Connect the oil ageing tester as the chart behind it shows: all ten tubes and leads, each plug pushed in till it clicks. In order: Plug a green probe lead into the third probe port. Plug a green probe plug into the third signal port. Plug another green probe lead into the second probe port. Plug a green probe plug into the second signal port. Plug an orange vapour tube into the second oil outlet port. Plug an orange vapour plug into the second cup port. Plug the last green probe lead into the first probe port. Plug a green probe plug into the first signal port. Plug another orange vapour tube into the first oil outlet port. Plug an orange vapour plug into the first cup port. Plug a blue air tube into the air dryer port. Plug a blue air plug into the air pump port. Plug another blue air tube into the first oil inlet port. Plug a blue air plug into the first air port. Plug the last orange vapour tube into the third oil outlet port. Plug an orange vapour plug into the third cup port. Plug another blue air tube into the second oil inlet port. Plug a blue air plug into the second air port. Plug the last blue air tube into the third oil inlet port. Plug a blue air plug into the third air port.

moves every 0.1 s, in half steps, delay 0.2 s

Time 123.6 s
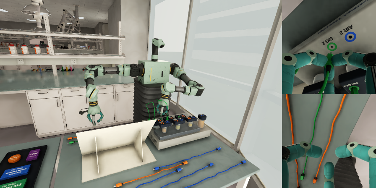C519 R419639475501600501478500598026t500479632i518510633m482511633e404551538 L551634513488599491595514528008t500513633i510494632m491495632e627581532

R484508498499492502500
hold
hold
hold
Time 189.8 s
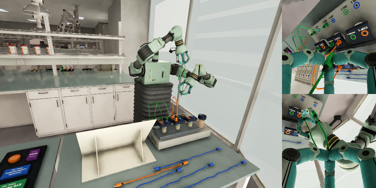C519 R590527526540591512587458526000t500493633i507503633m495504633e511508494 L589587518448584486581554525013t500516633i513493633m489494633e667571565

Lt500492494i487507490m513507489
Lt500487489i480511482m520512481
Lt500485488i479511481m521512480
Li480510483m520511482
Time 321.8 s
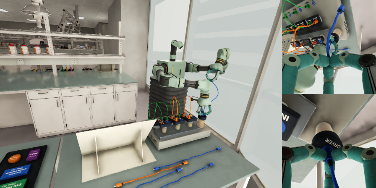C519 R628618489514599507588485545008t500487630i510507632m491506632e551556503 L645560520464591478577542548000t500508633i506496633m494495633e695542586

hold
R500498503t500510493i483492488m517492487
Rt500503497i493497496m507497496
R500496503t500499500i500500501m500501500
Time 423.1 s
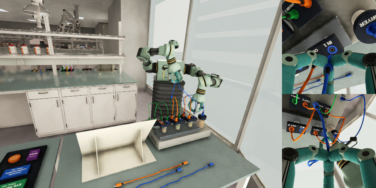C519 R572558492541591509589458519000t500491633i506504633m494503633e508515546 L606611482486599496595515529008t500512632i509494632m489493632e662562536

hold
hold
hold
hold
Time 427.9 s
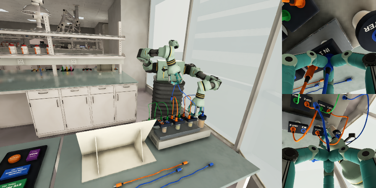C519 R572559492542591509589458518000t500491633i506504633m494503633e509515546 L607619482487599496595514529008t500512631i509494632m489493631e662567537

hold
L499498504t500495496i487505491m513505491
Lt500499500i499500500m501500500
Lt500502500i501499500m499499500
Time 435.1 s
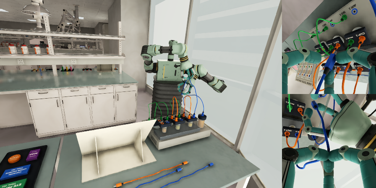C519 R600554514542590508589457519000t500491633i506504633m494503633e516509547 L592588524447584484580555524023t500520633i517490633m484491633e680576546

Lt500496500i496502500m505503500
Lt500496500i496502500m505503500
Lt500495499i496502500m505503499
Lt500500499i499500499m502501498
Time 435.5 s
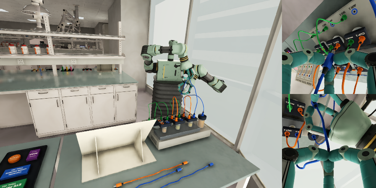C519 R599554514542590508589457519000t500491633i506504633m494503633e516509547 L592588524447584484580555524014t500516633i514492633m489494633e680576546

Lt500494496i491505493m510505492
Lt500489491i483510485m517510484
Lt500484488i479512481m521512479
Lt500485489m520511482
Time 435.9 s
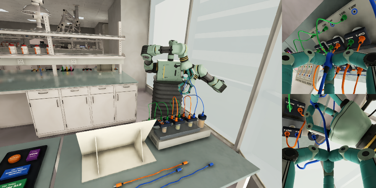C519 R600554514542590508589457519000t500491633i506504633m494503633e516509547 L592588524447584485580555524009t500513632i512494631m491495632e680576546

Lt500489492i483508487m515508488
Rt500514488i482489481m519490481 Lt500490493i484507489m513508490
Rt500503494i494496491m507497491
Rt500490500i509505498m491506498
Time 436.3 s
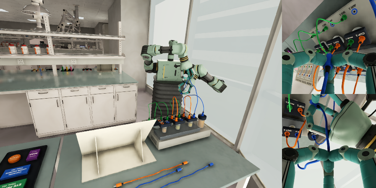C519 R600554514542590508589457519000t500491633i506504633m494503633e516509547 L592588524447584485580555524008t500513632i513494631m492495631e680576546

Rt500485501i515508500m485509500
Rt500485502i516509503m484510502
Rt500493500i510505502m490506502
Ri504502501m497502501
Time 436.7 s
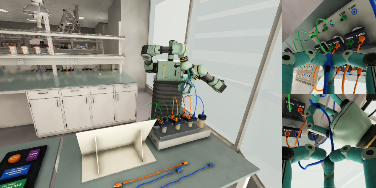C519 R599554514542590508589457519026t500477633i517510632m482510632e516509547 L592588524447584485580555524008t500513632i512494632m492496631e680576546

hold
hold
hold
hold
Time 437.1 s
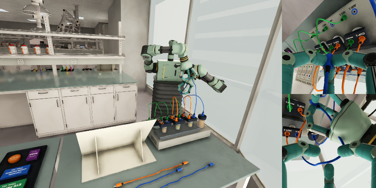C519 R599554514542590508589457519032t500476632i521512633m479512633e516509547 L592588524447584484580555524008t500513632i512494631m492496631e680576546

hold
R495496504
R489494501
R477490500
R465486496499500502500 Lt500490492i484506488m513507490
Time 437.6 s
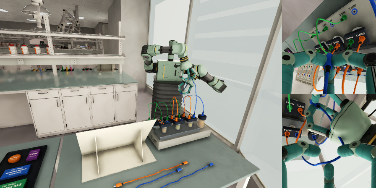C519 R599554514542591508589457519032t500476632i521512633m479512633e516509547 L592588524447584484580555524008t500513632i512494631m492496631e680576546

R456486494498500506500
R452488493496498515500
R452492493495496524500
R454496495492494534500
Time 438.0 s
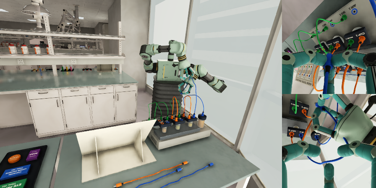C519 R592552512538592508590461519032t500476632i521512633m479512633e513507549 L592588524447584484580555524008t500513632i512494631m492495631e680576546

R458500495492494540500
R461502495490494543500
R465502496491496538500 Lm512507491
R472500496492496530500
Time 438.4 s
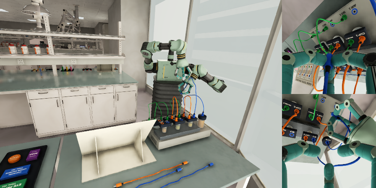C519 R586553511521598505595479523032t500476632i521512633m479512633e518501552 L592588524447584484580555524008t500513632i512494631m492495631e680576546

R480498500495498519500
R489498501
R493498502499500504500
hold
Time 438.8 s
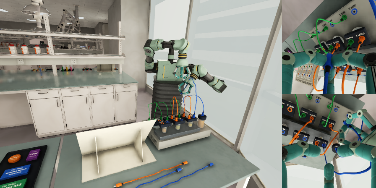C519 R582553510507600502596493526032t500476632i521512633m479512633e522498553 L592588524447584484580555524008t500513632i512494631m492495631e680576546

hold
hold
R488496499500498500500t500501500i499500500m501499500
R475494493500496500500 L499498504
R449488484500494500500 L498506506499500494500
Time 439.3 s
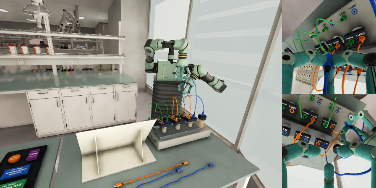C519 R581553510506600502596493526032t500476632i521512633m480512633e523498553 L592588524447584484580555524008t500513632i512494631m492495631e680576546

R425486475500492497500 L495518509501500488500i483505488m512507492
R409482470500490497500 L492536517503500477500
R406482468500490497500 L487554523504498468500
R421484475501490498500 L486568527506498459500
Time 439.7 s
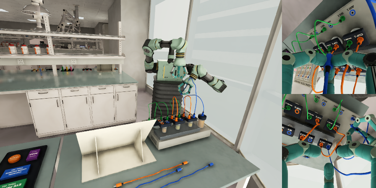C519 R570551505507600502595492530030t500477632i520512633m480511633e517498554 L592592525453587485584549525008t500513632i512494631m491495632e679575545

R442488483 L488578531507498455500
R467492490500496500500 L488582531507498455500
L491586531507498458500
L492594530506498466500t500489492i484508488m516509487
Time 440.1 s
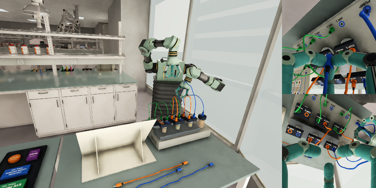C519 R561550502508600503594491534030t500477632i520512633m480511633e512498555 L590603529473595488592530527008t500513632i512494631m491495632e671572541

L493602525503500477500
L495610516
L494608505499500494500
L494594488
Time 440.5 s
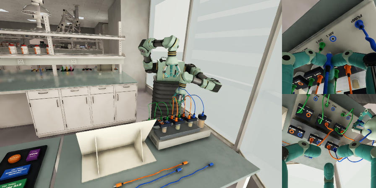C519 R561550502508600503594492534030t500477632i520512633m480511633e512498555 L589620533488599490595514528008t500513632i512494632m492495632e665576540

L492574474
R499498504 L494550468500500500500
R499498504 L495530474
L498514483
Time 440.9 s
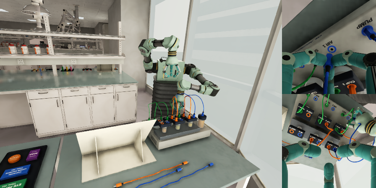C519 R561550502508600503594492534030t500477632i520512633m480511633e512498555 L588633530489599490595513528008t500513632i512494632m492495632e664584542

hold
hold
hold
hold
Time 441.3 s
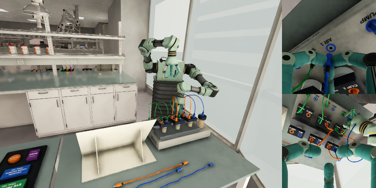C519 R561550502508600503594492534030t500477632i520512633m480511633e512498555 L588635527489599490595513528008t500513632i512494632m492495632e664585542

hold
R500498503
R503498502
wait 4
L502504501503500500500
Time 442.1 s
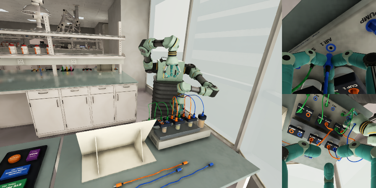C519 R562550502508600503594492534030t500477632i520512633m480511633e512498555 L588635527489599490595513528008t500513632i512494632m492495632e664585542

L501510498506500499500
L501514498507500498500
L501514498
L500514500
L500512503
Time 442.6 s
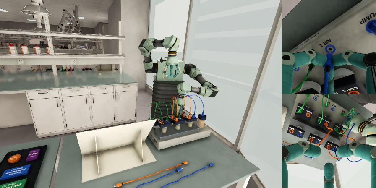C519 R561550502508600503594492534030t500477632i520512633m480511633e512498555 L588638527490599493595512528008t500513632i512494632m492495632e663586543

L500512503
L500510503
L500512503
L499510502
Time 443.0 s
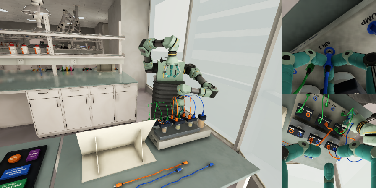C519 R561550502508600503594492534030t500477632i520512633m480511633e512498555 L589640527490599494595511528008t500513632i512494632m492495632e663588543

Lt500488492i483509487m516509486
Lt500487490i481510485m518510484
Lt500485489i479511483m520511482
Li478511482m521512481
